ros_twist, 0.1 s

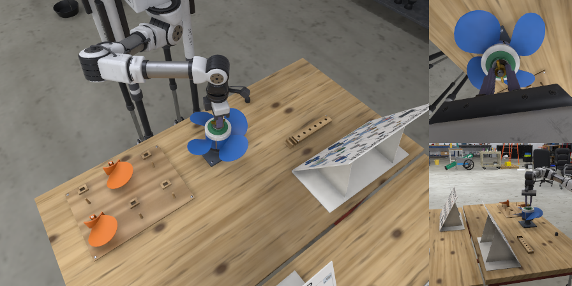R 652 -47 170, 0 0 -100, 94 -34 0, 23. Base. Camera 1177 -411 952, -48 32 -82, 57 82 -1

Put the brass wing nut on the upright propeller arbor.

twist: {linear: {x: 0.001, y: -0.001, z: 0.000}, angular: {x: 0.05, y: 0.12, z: -1.92}}
gripper: {position: 0.000}
cmd_vel: {linear: {x: 0.000, y: 0.000}, angular: {z: 0.00}}
